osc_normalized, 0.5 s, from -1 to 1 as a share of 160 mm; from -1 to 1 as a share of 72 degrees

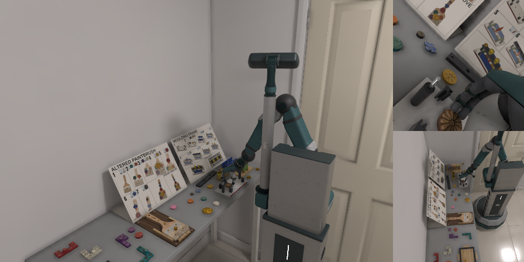R 35 440 42, 0 0 -100, -3 100 0, 32, tips 15 22 124, 21 70 125, 4 68 125. Base. Camera -1174 -308 870, 73 59 -33, 62 -78 -3

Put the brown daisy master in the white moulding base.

[0.001, 0.006, -0.073, -0.002, 0.002, -0.006, 0.64, 0.000, 0.000, 0.000, 0.000, 0.000, 0.000, 0.000, 0.000, 0.000, 0.000, 0.000, 0.000]
